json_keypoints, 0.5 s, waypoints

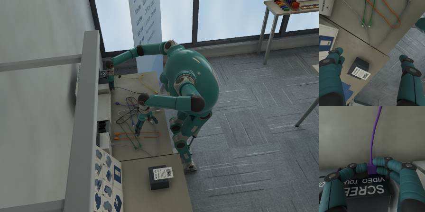R 574 -277 779, 5 4 -100, 1 100 4, 13, tips 0 -17 129, 12 10 129, -12 17 131. L 332 422 995, 1 1 -100, -86 -51 -1, 126, tips 0 75 145, 12 -74 147, -12 -74 147. Base. Camera 343 1630 2312, -6 -72 -69, -99 13 -5
{"right": {"points": [568.0, -282.3, 899.0, 574.3, -293.6, 778.5, 574.6, -260.3, 780.0], "thumb": [0.0, -17.3, 129.3], "index": [11.5, 9.6, 129.4], "middle": [-11.5, 16.7, 130.7]}, "left": {"points": [330.5, 421.5, 1115.2, 268.7, 385.2, 994.3, 394.6, 459.3, 996.0], "thumb": [0.0, 75.1, 145.4], "index": [11.5, -74.1, 146.5], "middle": [-11.5, -74.1, 146.5]}, "base": [0.0, 0.0, 0.000]}

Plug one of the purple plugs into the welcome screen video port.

{"right": {"points": [565.4, -281.7, 908.1, 571.4, -299.4, 787.3, 571.9, -253.1, 789.4], "thumb": [0.0, -21.5, 129.0], "index": [11.5, 20.0, 130.6], "middle": [-11.5, 22.5, 130.3]}, "left": {"points": [330.3, 421.8, 1114.8, 268.5, 385.5, 994.0, 394.4, 459.7, 995.6]}, "base": [-0.2, 0.0, 0.000]}
